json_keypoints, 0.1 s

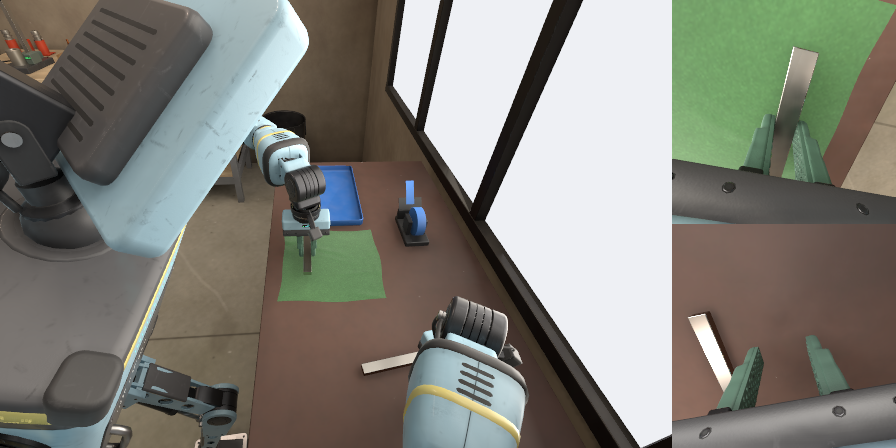R 576 -59 47, -1 -1 -100, 18 -98 0, 44. L 356 309 41, 0 0 -100, -100 0 0, 19. Base. Camera 364 -272 634, 8 75 -65, 100 -8 3
{"right": {"points": [577.3, -58.6, 166.7, 570.6, -27.5, 46.6, 582.0, -90.9, 46.9]}, "left": {"points": [356.5, 309.0, 161.2, 336.5, 308.9, 41.2, 376.0, 308.8, 41.2]}, "base": [0.0, 0.0, 0.000]}

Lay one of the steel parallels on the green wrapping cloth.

{"right": {"points": [577.4, -59.0, 166.6, 570.7, -27.9, 46.5, 582.1, -91.3, 46.7]}, "left": {"points": [356.4, 308.6, 162.2, 346.2, 308.8, 42.2, 366.2, 308.8, 42.2]}}
